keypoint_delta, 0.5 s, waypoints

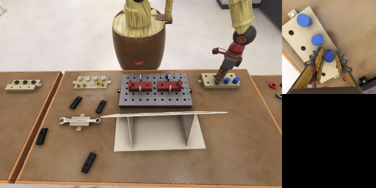R 419 656 568, 0 100 0, -52 0 -86, 29. Base. Camera 709, -3 81 59, 100 4 0

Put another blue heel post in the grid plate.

R499500500497500490507500508 B500500500
